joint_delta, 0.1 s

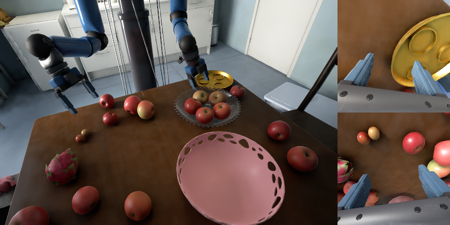R joints 29 -6 119 25 -104 -66, 413 -296 153, 30 30 -90, -71 71 0, 94. L joints -12 -25 115 -19 -90 31, 287 244 38, 7 31 -95, -33 90 28, 76. Torso joints 719. Base. Camera 1023 -126 544, -74 18 -65, 29 95 -6

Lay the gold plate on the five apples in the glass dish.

L508502486500516492467 B500500500
